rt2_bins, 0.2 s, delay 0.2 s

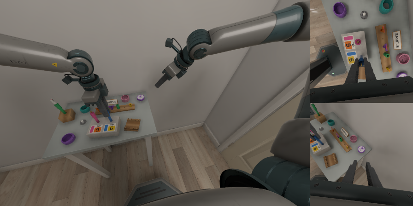R 576 -155 201, 43 36 -83, 64 -76 0, 32. L 509 139 116, 0 0 -100, 99 -13 0, 18. Base. Camera 134 -20 528, 67 -16 -72, -24 -97 0

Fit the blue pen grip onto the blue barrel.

0 128 128 128 128 128 128 190 128 128 128 128 128 128 255 128 128 128
